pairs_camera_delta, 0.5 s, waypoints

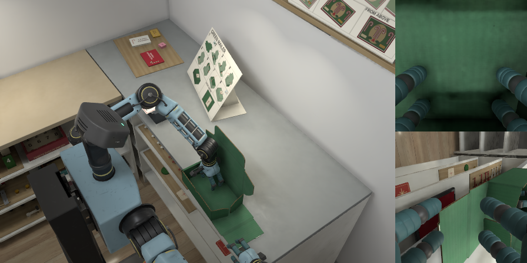R 140 436 1426, -41 -13 90, -31 -91 -27, 35, tips 18 -26 131, 19 25 131, -19 25 131, -19 -26 131. L 60 209 1683, 9 65 76, -51 -62 59, 63, tips 18 40 130, 19 -39 131, -19 -40 131, -19 40 131. Base. Camera 1394, -2 -68 -73

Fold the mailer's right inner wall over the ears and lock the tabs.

R: position x=+0 y=+2 z=+2 rotation rx=-0.4 ry=+0.1 rz=-0.1 grip=+1 index index_x=+0 index_y=+0 index_z=+0 middle middle_x=+0 middle_y=+0 middle_z=+0 ring ring_x=+0 ring_y=+0 ring_z=+0 | L: position x=-1 y=+5 z=+6 rotation rx=+0.2 ry=+0.1 rz=+0.0 grip=+1 thumb thumb_x=+1 thumb_y=+0 thumb_z=+1 index index_x=+0 index_y=-1 index_z=+1 middle middle_x=+0 middle_y=+0 middle_z=+0 ring ring_x=+0 ring_y=+0 ring_z=+0 | base forward=+0 left=+0 turn_left=+0.0
